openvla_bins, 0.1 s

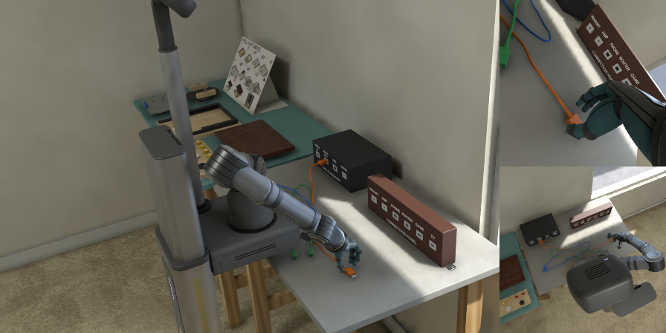R 279 281 1683, 12 88 47, 74 -39 55, 33, tips 13 17 105, 20 63 106, 5 62 105. Base. Camera 1080, -12 -88 -46

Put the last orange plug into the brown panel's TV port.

128 128 128 128 128 128 104 128 128 128 128 128 128 128 128 128 128 128 128
